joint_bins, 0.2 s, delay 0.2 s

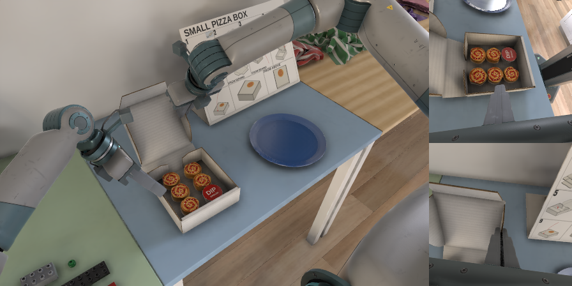R joints 108 11 -106 100 73 -73 91, 684 35 863, 52 2 -85, 3 -100 0, 3. L joints 75 52 -70 106 113 -85 -30, 519 192 806, -25 -49 -84, -95 -3 30, 0. Torso joints 523. Base. Camera 71 332 1421, 59 -39 -71, -54 -84 1

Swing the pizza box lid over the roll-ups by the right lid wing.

132 123 118 156 94 108 165 8 128 128 128 128 128 128 128 1 128 128 128 128
